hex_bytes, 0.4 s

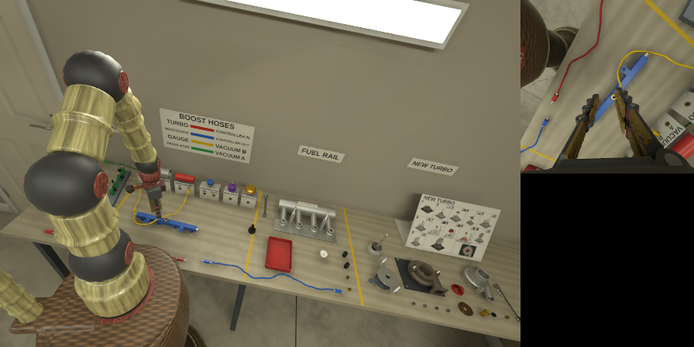R -328 872 695, 0 100 2, -49 -2 87, 34. Base. Camera 1867, 10 64 76, 99 -15 0

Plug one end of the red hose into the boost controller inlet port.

6EE26F8047FC7FCBFFBEC800800800
